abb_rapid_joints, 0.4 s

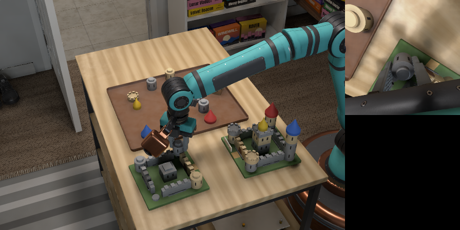R joints -1 16 88 0 75 -51, 817 18 56, 0 0 -100, -79 62 0, 38. Camera 1100 1084 1165, -18 -73 -66, -96 27 -4
MoveAbsJ [-1.3,16.2,88.3,0.0,75.1,-50.6], vmax, fine, tool0;
g_MoveTo 38.2;

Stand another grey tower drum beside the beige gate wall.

MoveAbsJ [-1.3,16.7,89.6,0.2,73.4,-50.8], vmax, fine, tool0;
g_MoveTo 52.2;
